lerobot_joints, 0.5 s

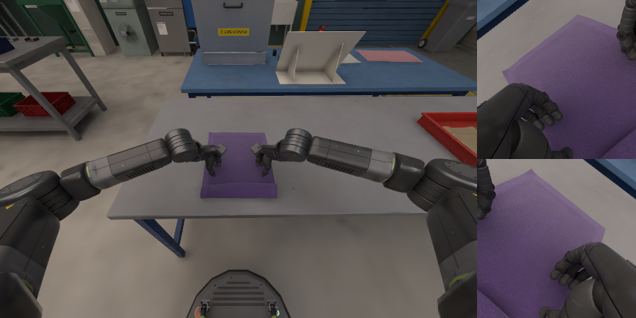R joints 74 40 -85 105 51 -62 64, 501 -88 42, -12 15 -98, 98 19 -9, 38, tips 15 20 124, 21 73 125, 4 74 126, -13 74 122, -28 75 109. L joints 67 39 -76 105 48 -67 60, 500 87 42, -12 -15 -98, -98 19 9, 38, tips 15 -21 124, 21 -73 125, 4 -73 125, -13 -74 122, -28 -76 109. Torso joints 272. Base. Head 0 46. Camera 103 0 558, 65 0 -76, 0 -100 0
{"right_j1.pos": 73.9, "right_j2.pos": 39.8, "right_j3.pos": -84.9, "right_j4.pos": 104.8, "right_j5.pos": 50.7, "right_j6.pos": -61.8, "right_j7.pos": 64.0, "right_grip.pos": 40, "right_thumb_x.pos": 14.8, "right_thumb_y.pos": 20.1, "right_thumb_z.pos": 124.5, "right_index_x.pos": 21.1, "right_index_y.pos": 73.4, "right_index_z.pos": 125.4, "right_middle_x.pos": 3.7, "right_middle_y.pos": 73.6, "right_middle_z.pos": 125.5, "right_ring_x.pos": -12.7, "right_ring_y.pos": 73.6, "right_ring_z.pos": 122.0, "right_little_x.pos": -28.0, "right_little_y.pos": 75.4, "right_little_z.pos": 109.5, "left_j1.pos": 66.8, "left_j2.pos": 38.6, "left_j3.pos": -75.6, "left_j4.pos": 105.0, "left_j5.pos": 48.2, "left_j6.pos": -66.8, "left_j7.pos": 60.3, "left_grip.pos": 39, "left_thumb_x.pos": 14.6, "left_thumb_y.pos": -20.8, "left_thumb_z.pos": 124.3, "left_index_x.pos": 21.1, "left_index_y.pos": -73.4, "left_index_z.pos": 125.3, "left_middle_x.pos": 4.0, "left_middle_y.pos": -73.5, "left_middle_z.pos": 125.4, "left_ring_x.pos": -12.9, "left_ring_y.pos": -74.1, "left_ring_z.pos": 121.6, "left_little_x.pos": -27.8, "left_little_y.pos": -76.3, "left_little_z.pos": 108.9, "t1.pos": 271.8, "forward.pos": 0.0, "left.pos": 0.0, "turn_left.pos": 0.0, "pan.pos": -0.1, "tilt.pos": 45.8}

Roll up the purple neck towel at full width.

{"right_j1.pos": 68.9, "right_j2.pos": 45.1, "right_j3.pos": -85.2, "right_j4.pos": 121.9, "right_j5.pos": 33.4, "right_j6.pos": -66.7, "right_j7.pos": 76.1, "right_grip.pos": 47, "right_thumb_x.pos": 14.7, "right_thumb_y.pos": 15.9, "right_thumb_z.pos": 124.5, "right_index_x.pos": 21.2, "right_index_y.pos": 76.9, "right_index_z.pos": 125.4, "right_middle_x.pos": 3.7, "right_middle_y.pos": 77.1, "right_middle_z.pos": 125.6, "right_ring_x.pos": -12.8, "right_ring_y.pos": 78.0, "right_ring_z.pos": 122.0, "right_little_x.pos": -27.3, "right_little_y.pos": 79.6, "right_little_z.pos": 109.5, "left_j1.pos": 61.3, "left_j2.pos": 43.7, "left_j3.pos": -76.5, "left_j4.pos": 121.8, "left_j5.pos": 32.2, "left_j6.pos": -70.4, "left_j7.pos": 71.3, "left_grip.pos": 47, "left_thumb_x.pos": 15.5, "left_thumb_y.pos": -15.8, "left_thumb_z.pos": 124.3, "left_index_x.pos": 21.1, "left_index_y.pos": -76.9, "left_index_z.pos": 125.3, "left_middle_x.pos": 4.0, "left_middle_y.pos": -77.0, "left_middle_z.pos": 125.4, "left_ring_x.pos": -12.9, "left_ring_y.pos": -77.6, "left_ring_z.pos": 121.6, "left_little_x.pos": -27.9, "left_little_y.pos": -79.7, "left_little_z.pos": 108.9, "t1.pos": 271.8, "forward.pos": 0.2, "left.pos": 0.0, "turn_left.pos": 0.0, "pan.pos": -0.1, "tilt.pos": 45.7}
